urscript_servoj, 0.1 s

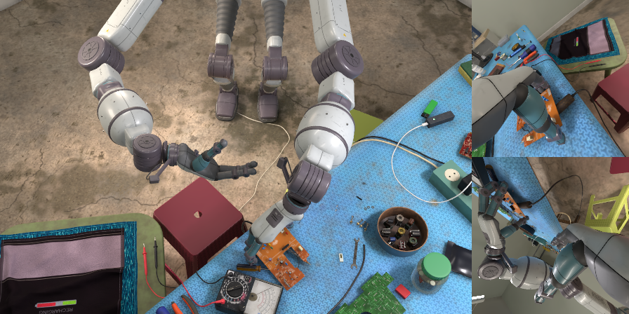R joints 100 36 -56 78 143 -59 102, 887 -3 138, -1 84 55, -2 55 -84, 119, tips 22 -14 152, 30 130 153, 5 130 155. L joints 122 10 -54 32 72 -74 -33, 1074 97 29, -8 9 -99, -66 74 12, 117, tips 21 11 152, 30 -127 154, 6 -127 155. Torso joints 168. Camera 1746 44 1397, -56 -3 -83, -6 100 0
servoj([1.7482, 0.6200, -0.9726, 1.3665, 2.4949, -1.0312, 1.7724]) # right
rq_move(0) # right
set_thumb([0.022, -0.014, 0.152]) # right
set_index([0.030, 0.130, 0.153]) # right
set_middle([0.005, 0.130, 0.155]) # right
servoj([2.1380, 0.1812, -0.9340, 0.5643, 1.2480, -1.2930, -0.5802]) # left
rq_move(3) # left
set_thumb([0.021, 0.011, 0.152]) # left
set_index([0.030, -0.127, 0.154]) # left
set_middle([0.006, -0.127, 0.155]) # left
set_torso([0.168])

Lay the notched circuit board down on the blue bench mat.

set_index([0.029, 0.130, 0.154]) # right
set_middle([0.006, 0.130, 0.155]) # right
servoj([2.1251, 0.1960, -0.9281, 0.5940, 1.2491, -1.2818, -0.5736]) # left
rq_move(29) # left
set_thumb([0.021, 0.003, 0.153]) # left
set_index([0.030, -0.122, 0.154]) # left
set_middle([0.006, -0.122, 0.155]) # left
